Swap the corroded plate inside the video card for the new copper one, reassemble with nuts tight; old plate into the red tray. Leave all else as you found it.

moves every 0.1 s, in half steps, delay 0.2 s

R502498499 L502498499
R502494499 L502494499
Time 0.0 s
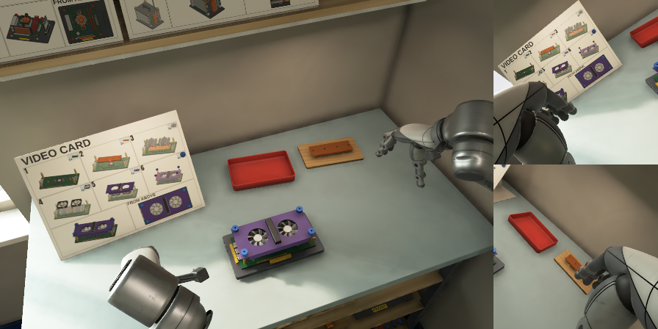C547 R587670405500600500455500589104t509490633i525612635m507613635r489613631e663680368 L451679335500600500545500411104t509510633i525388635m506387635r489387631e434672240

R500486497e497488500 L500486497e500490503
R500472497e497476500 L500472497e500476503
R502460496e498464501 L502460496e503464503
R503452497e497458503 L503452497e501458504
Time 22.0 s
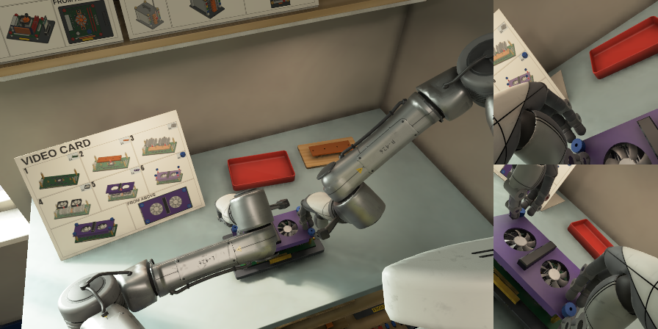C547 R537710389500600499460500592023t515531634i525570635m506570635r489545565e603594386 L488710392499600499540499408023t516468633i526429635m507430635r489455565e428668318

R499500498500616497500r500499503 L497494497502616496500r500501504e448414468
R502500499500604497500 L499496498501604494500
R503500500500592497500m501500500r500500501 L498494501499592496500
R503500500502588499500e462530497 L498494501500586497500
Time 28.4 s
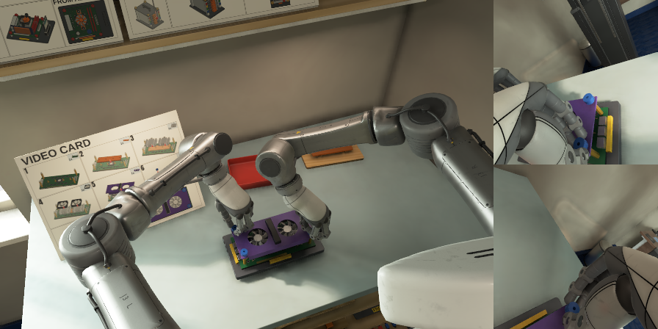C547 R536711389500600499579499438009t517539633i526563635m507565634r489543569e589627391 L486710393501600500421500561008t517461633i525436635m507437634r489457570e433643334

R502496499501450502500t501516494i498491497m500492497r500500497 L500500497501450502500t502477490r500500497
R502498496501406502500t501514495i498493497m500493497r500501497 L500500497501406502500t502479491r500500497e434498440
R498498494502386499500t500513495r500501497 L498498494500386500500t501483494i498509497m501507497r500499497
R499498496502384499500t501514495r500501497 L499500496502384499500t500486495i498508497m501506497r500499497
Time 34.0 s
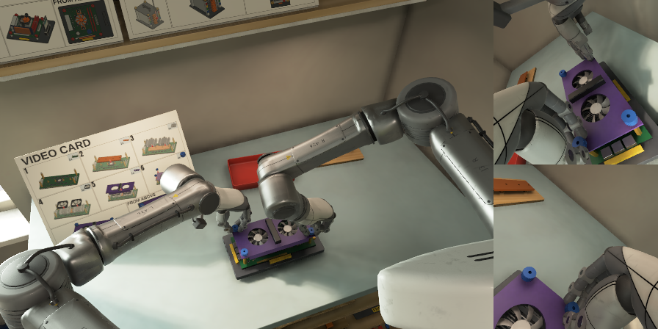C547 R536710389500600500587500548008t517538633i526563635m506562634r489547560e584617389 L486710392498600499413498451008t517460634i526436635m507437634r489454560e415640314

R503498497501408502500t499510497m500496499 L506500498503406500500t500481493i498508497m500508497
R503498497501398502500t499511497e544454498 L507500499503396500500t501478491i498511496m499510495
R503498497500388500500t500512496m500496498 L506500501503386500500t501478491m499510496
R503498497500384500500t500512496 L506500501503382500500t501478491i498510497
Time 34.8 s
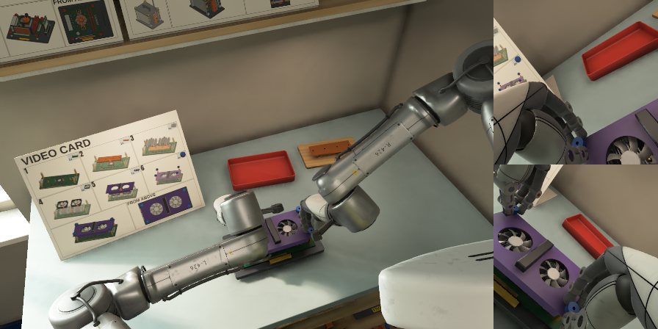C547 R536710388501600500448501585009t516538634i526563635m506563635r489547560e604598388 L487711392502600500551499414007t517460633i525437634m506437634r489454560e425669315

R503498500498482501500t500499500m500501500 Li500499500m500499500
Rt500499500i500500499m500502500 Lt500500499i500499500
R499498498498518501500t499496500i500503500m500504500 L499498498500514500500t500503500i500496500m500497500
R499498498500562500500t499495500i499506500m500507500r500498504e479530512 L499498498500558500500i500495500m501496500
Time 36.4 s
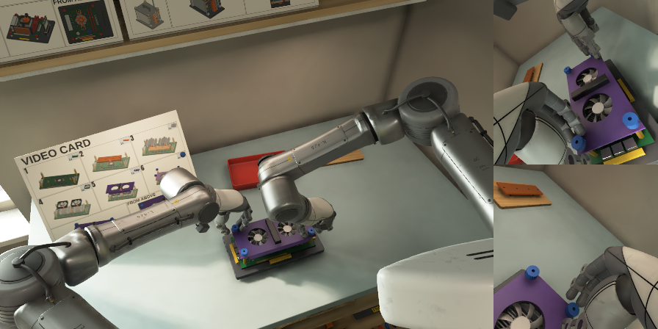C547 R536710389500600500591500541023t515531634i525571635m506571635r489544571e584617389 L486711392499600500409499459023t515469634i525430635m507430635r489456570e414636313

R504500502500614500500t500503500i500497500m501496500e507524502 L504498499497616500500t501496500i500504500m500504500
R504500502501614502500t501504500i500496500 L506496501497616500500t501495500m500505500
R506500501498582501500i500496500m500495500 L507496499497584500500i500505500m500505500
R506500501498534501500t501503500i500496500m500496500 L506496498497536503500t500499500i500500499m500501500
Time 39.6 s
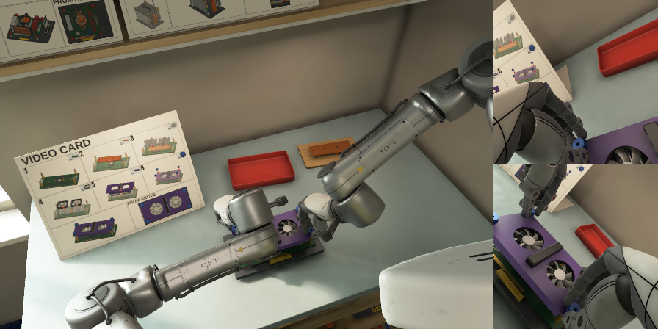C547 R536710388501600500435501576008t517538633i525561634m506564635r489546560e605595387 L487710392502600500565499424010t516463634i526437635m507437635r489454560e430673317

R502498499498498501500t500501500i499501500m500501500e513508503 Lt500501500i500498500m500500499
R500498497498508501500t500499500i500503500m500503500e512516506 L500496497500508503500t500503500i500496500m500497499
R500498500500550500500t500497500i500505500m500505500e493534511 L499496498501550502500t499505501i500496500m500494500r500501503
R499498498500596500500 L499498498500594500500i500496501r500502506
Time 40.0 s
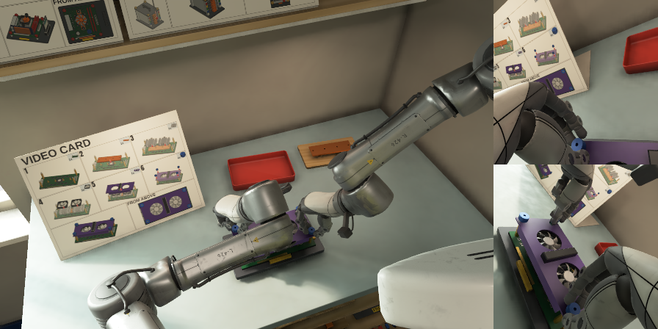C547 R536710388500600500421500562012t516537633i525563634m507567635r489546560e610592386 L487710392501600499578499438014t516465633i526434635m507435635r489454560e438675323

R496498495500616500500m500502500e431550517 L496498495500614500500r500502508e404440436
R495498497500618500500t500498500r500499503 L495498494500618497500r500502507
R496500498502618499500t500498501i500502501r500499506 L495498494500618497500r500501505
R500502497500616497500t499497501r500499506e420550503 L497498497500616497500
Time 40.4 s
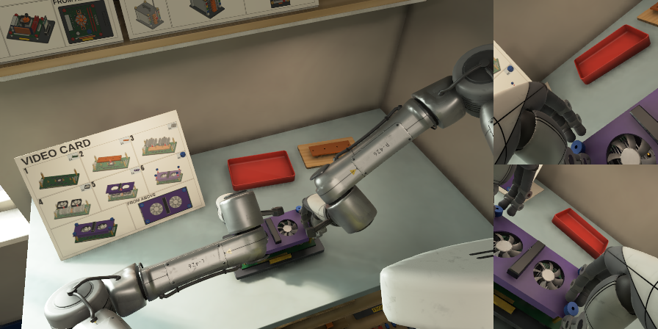C547 R536710389499600499480501598019t516534633i525567634m507571635r489546560e604601388 L487710392499600499520499402023t515469634i526430636m507429635r489456567e424666315

R500500497500606497500i500502501r500499506e432536499 L497496500499608496500
R500500497500598497500r500499505e446534497 L497496500499596496500
R502500499500592497500i500501500r500499504 L497496500500590497500
R502500499500588500500 L498496501500586497500
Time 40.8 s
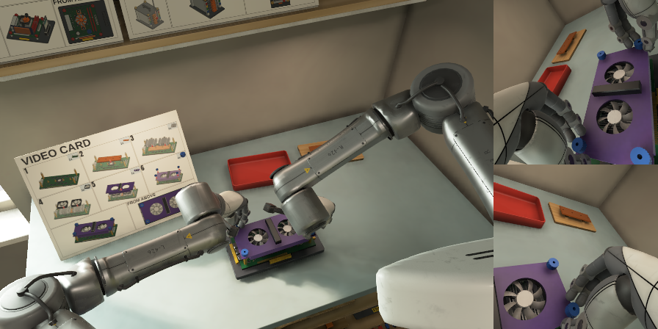C547 R536710389500600500559500581023t515531634i525569635m507571635r489544568e589610389 L487711392498600499440498420024t515469634i526430636m507429635r489457571e413649308

R500500500500586500500 L500494503500584497500e527496540
R503500500500592500500 L504494502499592498500
R503500500500606500500 L504498499497608500500t500499500i500501500
R504502502500614500500t500503500i500497500m499496500 L506496501497616500500t501496500i500505500m500503500
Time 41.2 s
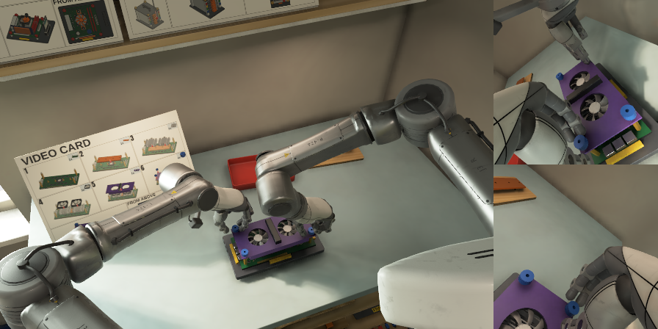C547 R535710389500600500597500526023t515531634i525570635m507571635r489544571e583618389 L486710392499600501404499473024t515469634i526430636m507429635r489457571e415639315

R504502502500614500500t501504500i500496500m499495500 L506498501497618500500t501495500i500506500m500504500
R506500501500586500500i500496500m500495500 L507498499497588500500t501495500m500504500
R504500499500538503500t501503500i500496500m500496500 L506496498496540501500t501496500i500501499m500504500
Rt500499500i500501500m500499500 Lt500497499i499505499m500501500
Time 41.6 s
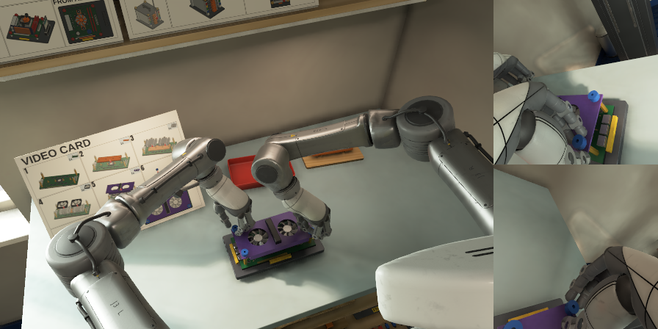C547 R536710390501600500584499446017t516534634i525567635m506567635r489544571e587629390 L486711393501600501416500554017t516465634i526433636m507432635r489457571e429644330

R499498496500500500500t500506498i500498499m500497498r500500499 Lt501489496i498509497m500504498r500499498
R499498498t501515495i499493497m500493496r500500497 Lt502481493i498513496m499507496r500500497
Rt502524491i498487496m499488495 Lt501486495i498510497m499505498r500500497
Rt501519493i498489496m499490496r500500497 Lt501485494i498511496m500505498r500500497
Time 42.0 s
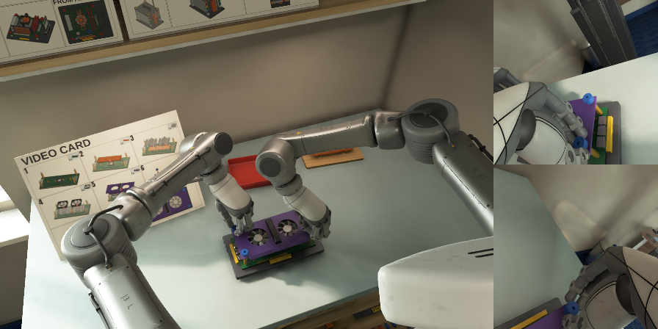C547 R536710389501600500579499438012t516537633i526565635m507564635r489544571e590631391 L486710393500600500421501562010t517461633i526435636m507435634r489456570e434644334

R503498497501468502500t501519493i498489496r500500497e482484499 L500498497501468502500t501484494i498513496m500505498r500500497e479498484
R502498496501420502500t502522491i498487495m500490495r500500497 L500500497501420502500t501485495r500500497e443494451
R499498496500392500500t502523491r500500497 L498498494502392499500t501483494i497514495m500503499r500499497
R499498496500384500500t502523491i498488496r500501497 L498498494502382499500t501481493r500499497e425482424
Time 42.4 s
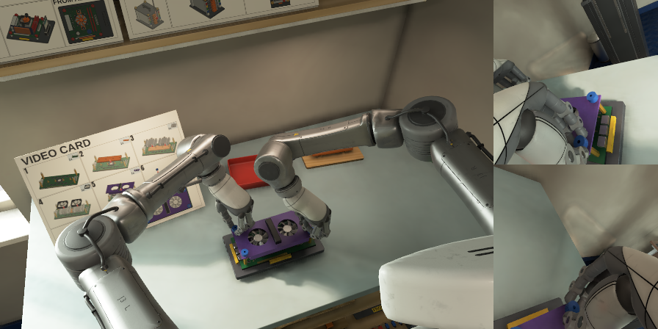C547 R536711389500600500589500454008t517539633i525564634m506562634r489544566e588629390 L486710393499600500411499546007t517460633i527435636m506439633r489456566e432644332

R502496496502390499500t501522491m500490496r500501497 L499500496502390499500t501481493i496515495m500503500r500499497
R503498497502402499500t501521491r500501497 L502500496502402499500t501483494i497514496m500502500
R503498500500410500500t501518493i497488496m500491496r500501498 L505500496502410499500t500486495i498513496m500501500r500499498e469516453
R503498500500412500500t500516494i497490496m500492496 L506500495503412497500t500490497i498511497m500498501
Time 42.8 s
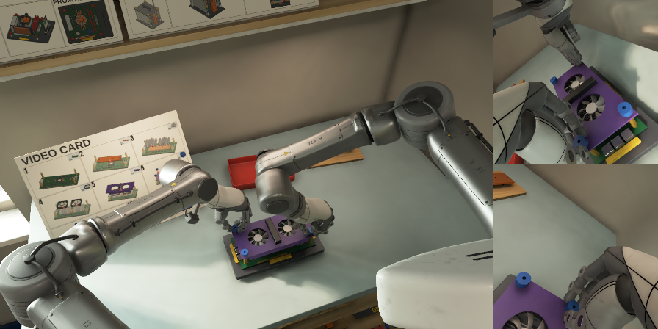C547 R536710389500600500594500535006t517540633i526564635m506562634r489545563e583619389 L486710392499600499406498465006t517460633i526435636m506440633r489455562e417639317

R503498497500414500500t500515495i498491497m500493497r500502499 L507500497504414499500t499493498i498509497m500496501r500498499
R502498499500410500500t500512496i499492498m500494498 L507500497503410500500t499496499i498507498m501496502
R503498500500398500500t500512496 L507502499503396500500t499497499i499505498m501496501r500500501
R503498500500388503500t499511496i498494498m500495498e564454497 L506500501503386500500t499498500i499504499r500501502
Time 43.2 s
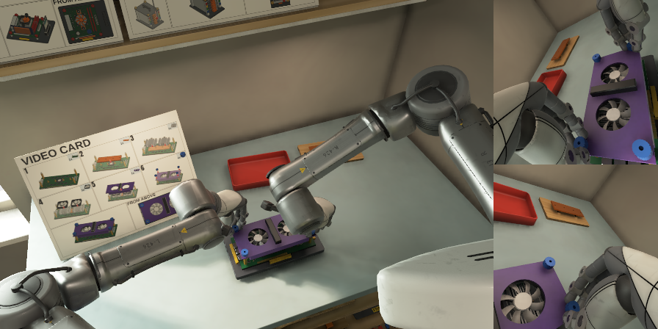C547 R536711389501600500551500586007t517540633i526564635m506562634r489546561e587611389 L486710392500600499448499415009t517462634i526436636m506437634r489454560e412646308

R504498499500384503500t499510497i498495498m500496498 L506500501501382502500t499498500i499501500m500499500r500502504
R504498499498384501500t499507498i499497499m500498499 L504500502500380503500t500498500m500501500r500501502
R503498500498386501500t500502500i501499500m500499500e574458486 L504500502501380504500t500499499i501500500m500501500r500499499e595556572
R503498500500400503500t500500499i501500500m500501500 L503498500499396506500t500500499i501499500m500499500r500499497e588532568
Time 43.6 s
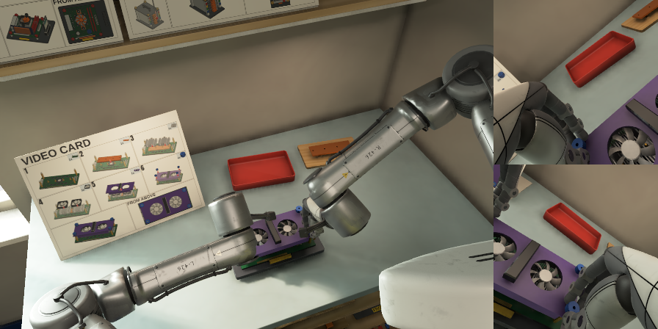C547 R536710389501600500468500595008t517539633i525563635m506562634r489547560e600601388 L487710392502600499530499405011t516463635i525438636m507434635r489455563e420664312

R503498497500444503500t500500499 L502498499499442506500r500499498
R502498499498484501500i500501500m500501500 L500498497t500501500i500498500m500499500
Rt500499500m500502500 Li500498500m500499500
R497498497500516500500t499496500i500503499m500504500 L499496496500514500500t499504500i500496500m500496500
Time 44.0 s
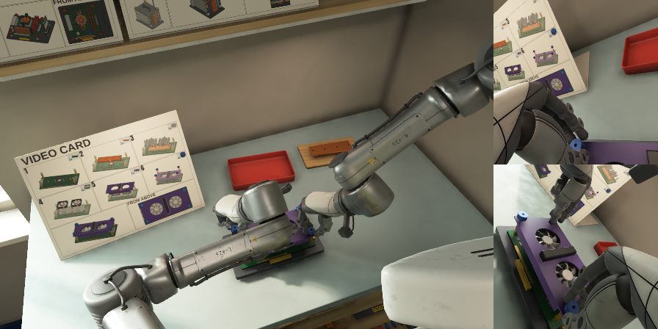C547 R537710389500600500421500562010t516537633i526565635m506563635r489547560e611593386 L487710392501600500578499438012t516464634i526438636m507433635r489454561e436672324

R497498497500560500500t499493501i499506500m500508500r500498504e480530511 L500496497500558500500t499505500i500493500m500495500r500501504
R497498497500600500500t499495501m501506500r500497507 L497498497500600500500m500497500r500501506e414446448
R495498497502616499500m501503501r500497507 L496498495500616500500r500501506
R495498497502620499500r500499506e411546511 L495498494500618497500r500501505
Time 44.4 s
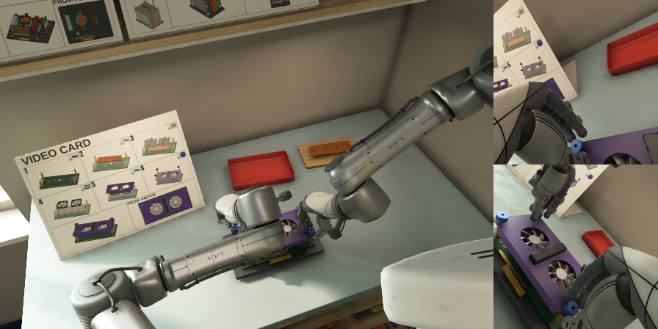C547 R537710389500600499443501582021t516532634i526569635m506569635r489546563e610595387 L488710392500600499557500418022t515468634i526432636m507429635r489454563e432670322

R497500497500618497500r500500504 L496498495499618496500r500502504
R499500498500614497500 L497496497500616497500r500501503e452416469
R500500500500604497500 L500496500502604496500
R502500499500592497500r500500501 L500496500501592494500r500500501
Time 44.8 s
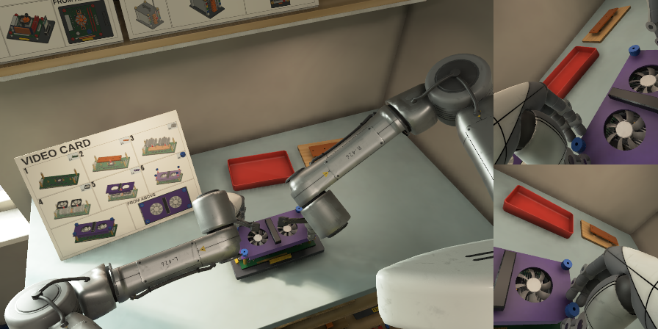C547 R536710389499600499528501596024t515531634i525571635m507571636r489544570e594605389 L487711392498600498472498404024t515470634i526430636m507429635r489456570e415656310

R502500499502588499500 L498494501499586496500i499500500
R502500499502584499500 L497494503500580497500
R503500500499580498500 L503494503499580498500e527510537
R501500502500590500500 L504496502499590498500e541558544
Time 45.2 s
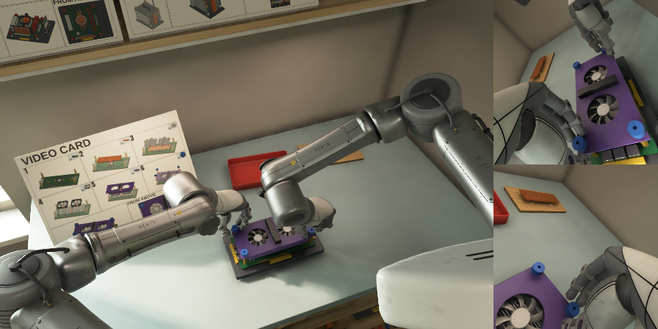C547 R536710389500600500584500555024t515531634i525571635m507571636r489544571e585615389 L486711392499600500417499445024t515470634i526430636m507429635r489457571e413637312

R504500502500604500500m500499500e496532501 L504498499497606500500i500501500
R504500502500612500500t501503500i500496500m500496500e507522502 L506498498497616500500t501496500i500504500m500504500
R504500502500616500500t501504500i500495500m500494500 L507496499497620500500t501495500i500506500m500505500
R506500501498586501500t501504500i500495500m500494500 L507496499497588500500i500501500m500505500
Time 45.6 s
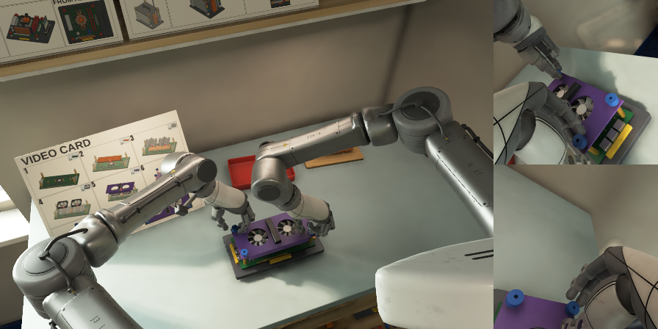C547 R535710389501600500599499484023t515531634i525571635m507570636r489544571e584623390 L485711393499600501401499515024t515470634i525430636m507429635r489457571e420642321

R506500501500536503500t501504500i500496500m500499499 L507498499496538501500t501496500m500504500
R500498497501508502500t500501500i500499500m500498499 L502496496498510501500t500497499i500504499m500501499
Rt501509497i499495498m500494497r500500498 Lt501488496i499510497m499505497r500500497
Rt501517494i499492497m499489496r500500497 Lt502479492i498515496m499510496
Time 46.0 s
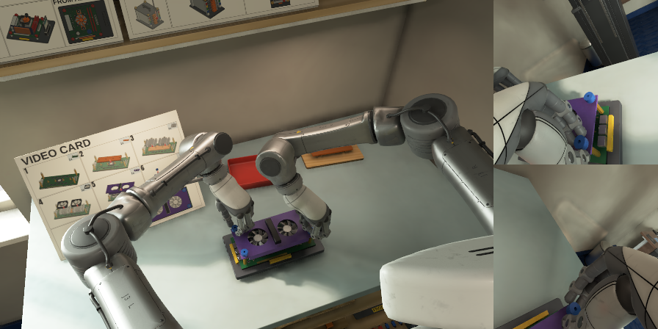C547 R536710390500600500579500438013t516536634i525565636m507566635r489544571e589628391 L487710393501600500421501561014t516464634i525432636m507435635r489457571e433644333

R502500499498468501500t500509497i499496498m499494498r500500497 L502500499498468501500t501483494i498511497m499508497r500500497
R502498499498420501500t500510497i499495498m500494497r500500497 L500498497500420503500t501484495r500500497e445500452
R499498496501392502500t500512496i499494498m500493497r500500497 L498498494501392502500t501483494i498512496r500500497
R499498496503384500500t501515494i499493497m500491496r500500497 L498500494502384499500t501481493i498513495m500505498r500500497e426488421
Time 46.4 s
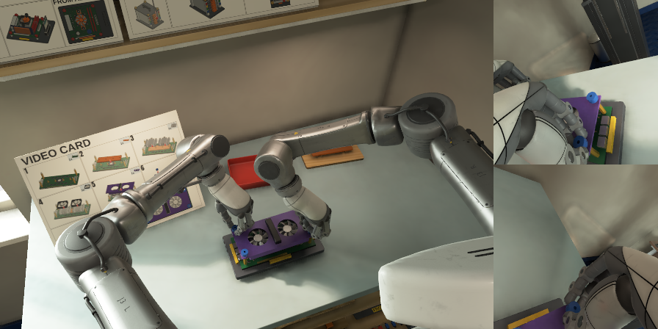C547 R536711390500600499589500454008t517539633i525563634m506564635r489544568e588627390 L486710393499600499411500546007t517461633i526435636m506439633r489456568e432644332

R500498497502390499500t501518493i499491497m500490496r500500497 L500500497502390499500t501481493r500499497
R503498497502404499500t501520492i498490496m500489495r500501497 L502500499502402499500t501484494i497512496m500505498r500499497
R503498497500410500500t501521491i498490496r500501497 L503500497504410499500t500487495i497510497m500503499r500499497e468514451
R503498500500412500500t501521491m499488494r500501497 L505500496504412499500t500489496i498509497m500502499
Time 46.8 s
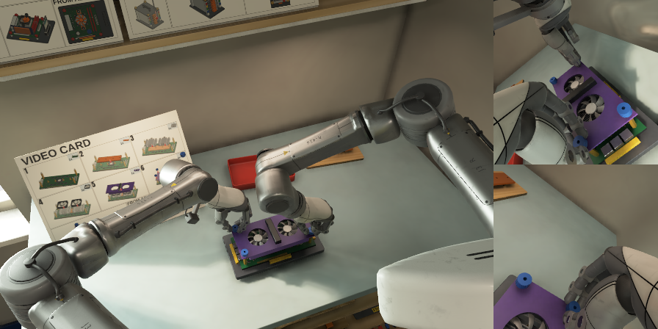C547 R536711389500600500594500535007t517540633i526563634m507563634r489544564e582618389 L486710392499600498406498465006t517460633i527436635m506439634r489456564e417641317

R503498500500412500500t501521491m499489495 L505500496503412497500t500491497i498508497m500501500r500499498
R503498500500408500500t501521491i498491497r500501498e529456497 L506500498502406499500t499492498i498507498m501500500
R504498499501396502500t501521491r499502499 L507500499501394502500t499493498r500498499
R504498499500388503500t501522491 L507500499503384503500t499492497
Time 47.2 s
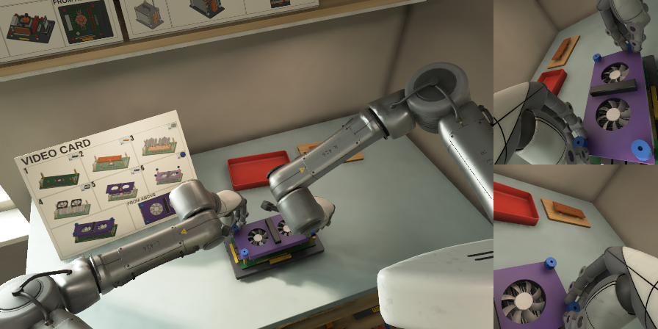C547 R536711389501600499550500587007t517539633i525562634m506563634r489545561e586609388 L486710392500600498449499414008t517461633i526436635m506438634r489455561e412647308

R503498500498384501500t501521491 L506500501503380503500t499493498i499506498
R503498500498384501500t500513495i499494498m500494497e581458491 L507500502501382502500t499496499i499503499
R503498500500384503500t500503500i500499500m500499500r500499500 L506500501500382503500t500499500i499500500r500501500e598556573
R503498500500402503500t500501500i500501500m500501500 L506500501500400503500t500499500i500498500m500499500e587532566
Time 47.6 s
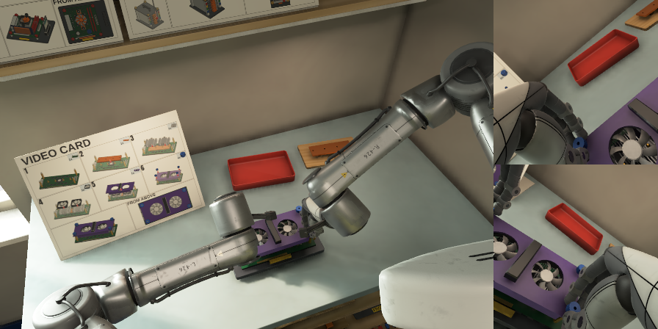C547 R536711389501600500466501594007t517539633i525562634m506562634r488547560e599599388 L487710392501600499533499406009t516462634i526437635m507438634r489453560e421665312

R503496500500448503500t500500499m500501500e531488493 L504498499499446506500t500500499
Rt500500499i500501500m500501500 Li500498500m500499500
Ri500501500m500501500e510510502 L500498497500498503500t500500499m500499500
R499498498500520500500t500498500i500504500m500504500 L500498497500518500500t499503500i500495500m500496500
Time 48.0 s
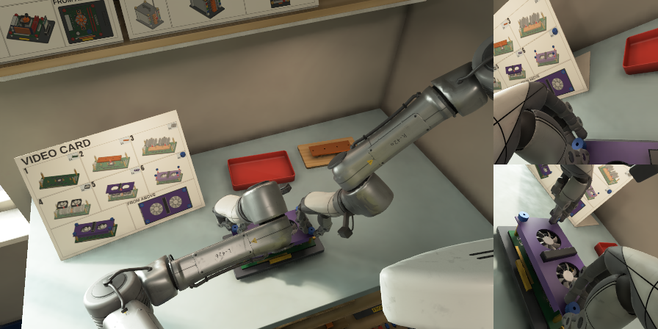C547 R537710389500600500421500561011t516537633i525564634m506564634r488546560e609592386 L487710392501600500579500438012t516464634i525435635m507436634r489454560e436673323

R499498498500566500500t500498500m500505500 L500498497500564500500t499506500i500494500m500493500r500501504
R499498498500604500500t500498500i500502500m500503500 L497498497500602500500t499505501m500493501r500503507e415448446
R497500497500616500500 L495498497500616500500i500498500m500496501r500503507
R496500495500618500500t500499500m500501500r501499503e411546511 L495496497500618497500m500500501r500501506e421434438
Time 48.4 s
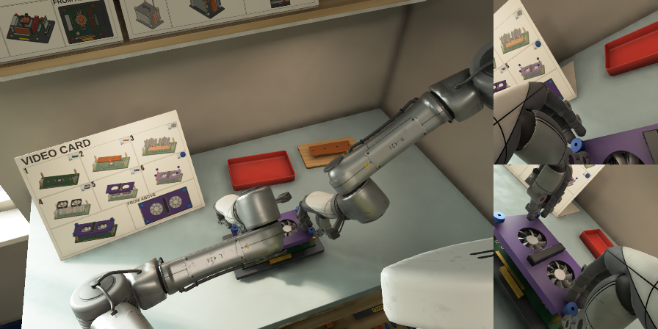C547 R537710389500600500445500584017t516535633i525567635m506568634r488546560e610596387 L488710392500600500555500417022t516468634i525430635m507430634r489455562e432671321

R497500497500618497500i500501500 L497496497500618497500r500500504
R499500498500614497500t500498501i500502501r500499505 L497496497502614496500
R500500497500602497500i500502501m500501501r500499506e436538498 L499496498501602494500r500500502
R502500499500592497500t500498501i500502501r500499506 L498494501499590496500
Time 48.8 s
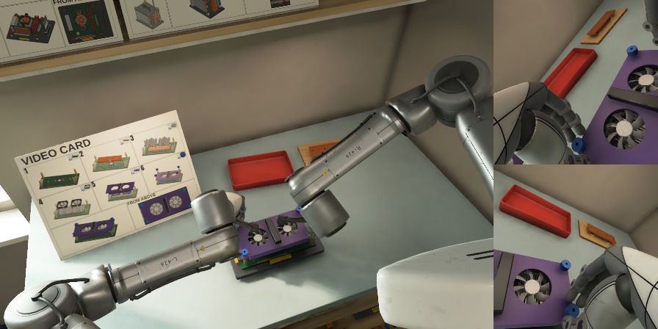C547 R536710389499600499530501595019t516534633i525568635m506569635r489545563e594606389 L487711391498600499469498405025t515470634i525429635m507429636r489457570e415656309

R502500499502588499500r500499505 L498494501500586497500
R502500499500586500500 L500494503500584497500
R501500502500584500500 L503494503499584498500e530514540
R501500502500594500500r500500501e494542502 L504494502499596498500e546554550
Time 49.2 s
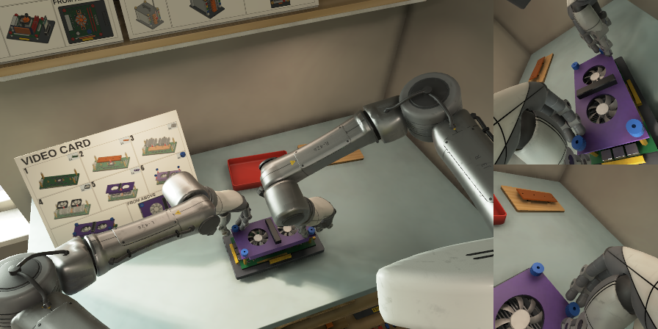C547 R536710389500600500585500553023t515531634i525570636m506570636r489544570e585615389 L486711392499600500416499446024t515470634i525429635m507429636r489457571e412638311

R502500499500608500500i500498500m500499500 L504498499497610500500t500499500i500501500m500502500
R503500500500614500500t501504501i500494500m500495500 L506498501497618500500t501495500i500504500m500505500
R507502502498614501500 L508496501497616500500i500505500m500506500
R507502502498576501500t501505500i500499500m500495500 L507496499497578500500t501495500i500505500m500502500
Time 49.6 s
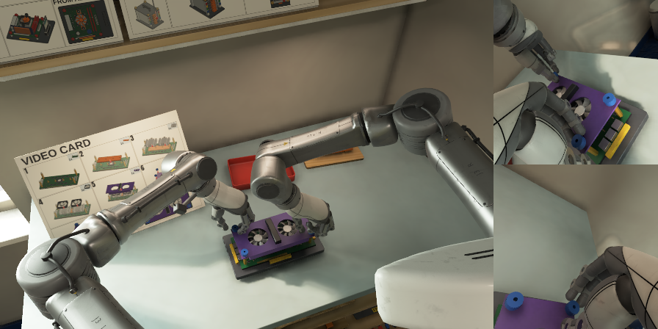C547 R535710389501600500598499479022t515531634i525569636m506570636r489543571e584624390 L485711392500600501402499520023t515469634i525430635m507430636r489457572e421644322

R503500497498528501500t500503499i500498499m500499499 L505496496498530501500t500498499i500501499m500501499
R499498496501506502500t501509497i500495498m500496498r500500498 Lt501491497i499504498m500504498r500499498
Rt501514495i499491497m500493496r500500497 Lt501483494i499508497m499509496r500500497
Rt501513495r500500497 L500498500498500501500t503474490i498513496m499513495r500500497
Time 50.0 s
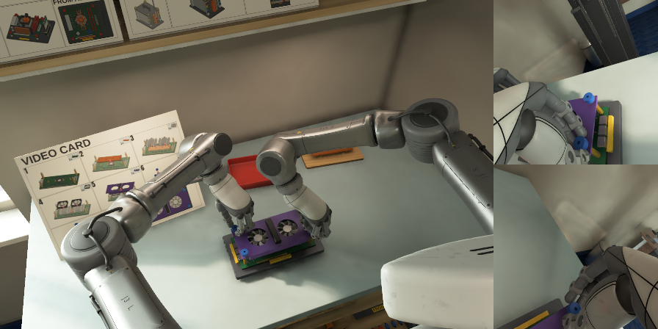C547 R536710390500600499579499438013t516537634i525565635m506566635r489544571e590631391 L487710393501600500421500561014t516464634i525433635m507434635r489457571e433645333

Rt501513495i498493497m500494497r500500497 Lt502477491i498513496m499512495r500500497
Rt501514495i498492497m500493497r500500497 Lt502478491r500500497
Rt501514495r500500497 Lt502478491i498514495r500500497
Rt501515495r500501497 Lt501480492i498512496r500499497
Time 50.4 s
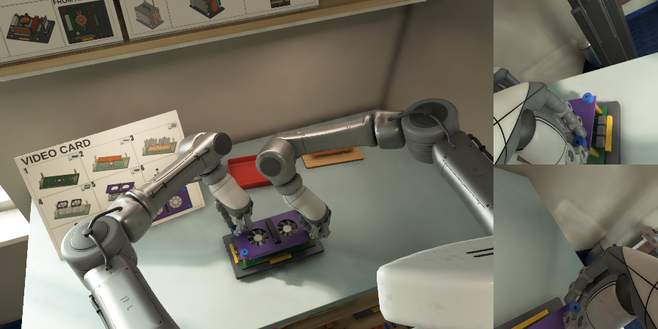C547 R536711390500600500579500438008t517539633i525563634m506564634r489544567e590631391 L486710393500600500421501561007t517459633i525435635m506437634r489456567e434645333

R502496499t501515495r500501497 Lt500487495i499508497m500506497r500499497
R500496497t501515495r500501497 Lt500489496i499507498m500505498r500499497
R500496497t500514495r500501497 Lt500490496r500499497
Rt500514494i499491497 Lt500490496i498506498
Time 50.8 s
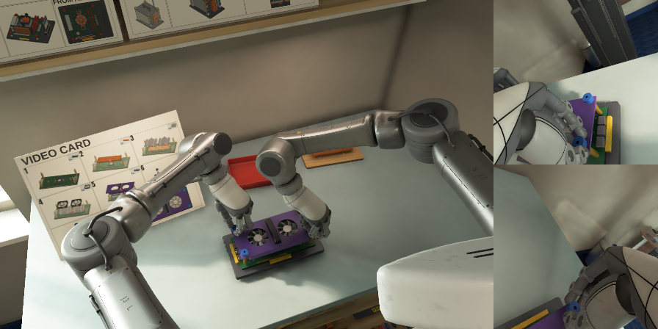C547 R536711390500600500579500438008t517539633i525563635m506564634r489545563e590631391 L486710393500600500421501561007t517460633i526435635m506437634r489456564e434645334

Rt500515494m500493497r500501498 Lt500489496i498507498r500499498
Rt500515494r500501499 Lt500485495i498509497m500507497r500499499
R502496499500480500500t500515495 L500498497500482500500t501477491i498513495m500511495e491498492
R500496497500434500500t500515495 L502498496501436502500t500483494i498510497m500508497
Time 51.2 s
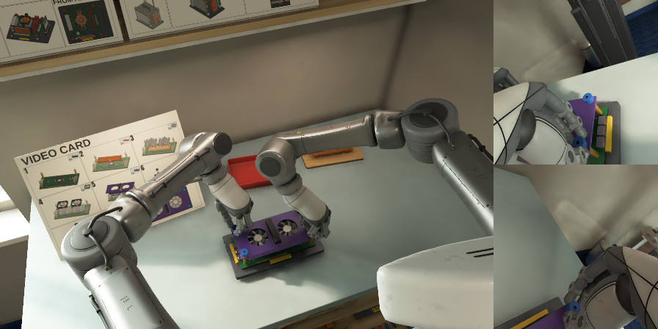C547 R536710390500600500579500438008t517540633i526563635m507564634r489546560e590631391 L486710393500600500421501561008t517460633i525435635m506437634r489454561e434645333

R499496496501398502500t500515495 L501498494501398502500t500486495i498508497m500506497e429496434
R498496494502386499500t501517494i498490497m499491497 L499498496502384499500t500485494i498509497
R499496496502386499500t501518493i498489496m499491496e479448494 L500500497502386499500t500484494
R503496497500396500500t501520493i497487496m500489496 L502500496502398499500t500483494m500507497
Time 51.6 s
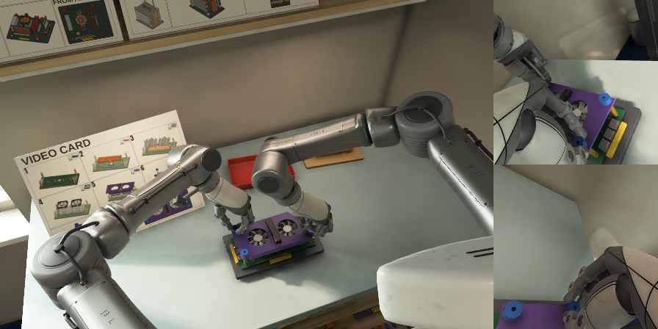C547 R536710389499600500599500489007t517540633i526563635m507564634r489546560e586626390 L486710392498600499401499511007t517460633i525436635m506437634r489454560e424644325

R503496497500406500500t501517494i497489496m500491496 L505500496502406499500t500482493i498510496e464510447
R503496497500410500500t500515495i498491497m500492497 L505500496503410497500t500482493
R503498497500410500500t500512496i499493498m500494498 L506498498504410499500t500482493i498509497
R503496497500408500500t499507498i499495499m500497499 L506498498503406500500t500483493
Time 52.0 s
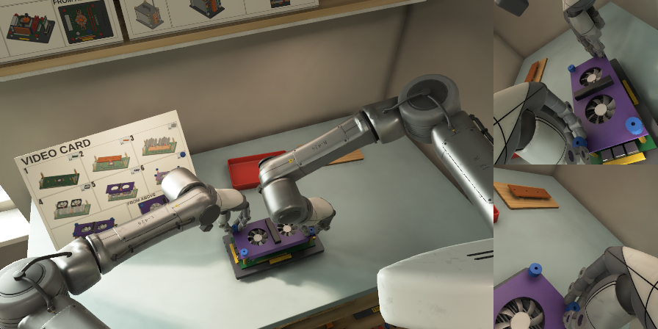C547 R536710389500600500579500561007t517539634i525562635m506563635r489546560e584616389 L486710392499600498421498439007t517460633i525436635m506438634r489454560e413642312

R504498499501398502500t499505498i499497499m500498499 L507500499503396500500t500482493
R504498499501390502500t499503499i499498499m500499499r500500501e563454498 L507500499501388502500t500483494
R504498499500386500500t499502499i500499499r500499502 L507498502501384502500t500482494
R504498499498384501500t499502500i500499500m501500500 L507500502501382502500t500488496i499506498m500505498
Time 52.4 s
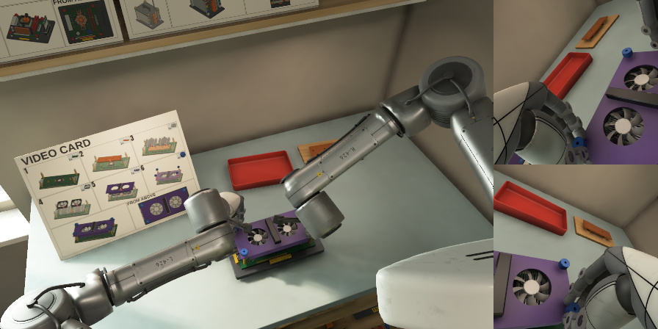C547 R536710389500600500515500599009t516538634i525562635m506564635r489546560e592607389 L486710392501600499484499401007t517460633i525436635m506438634r489454560e414657307

R504496499498384501500t500501500m500499500r500500499e580456487 L507498502500380503500t500496499i500501500m500501500
R506496501500396503500t500501500i499500500m499500500 L506498501498392504500t500500499i500499500m500499500e594536571
R504498499500438503500t500500499i500501500m499500500 L504498499499436506500i500499500
R503498500m500501500 Lt500500499i500499500m500499500
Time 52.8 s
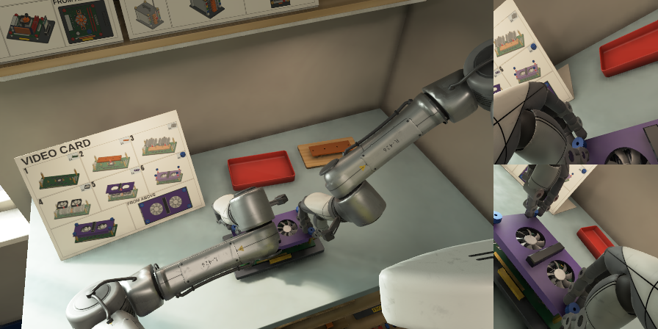C547 R536710389501600500441501580011t516536634i526562636m507564635r489545562e608597387 L487710392502600500558499419009t517462634i525436635m506437635r489454560e430673318

R500496500498500501500t500499500i500501500m500502500 L499498498500496503500i500499500
R499496498498514501500t499497500i500503500m500504500 L499498498498510501500t500502500i500496500m500497500
R499498498500556500500t499494500i500507499m500505500r500499504e480526511 L502496499498554501500t500503500i500496500m500496500
R499500498500598500500t499495500i500506500r500498506 L500498497500598500500
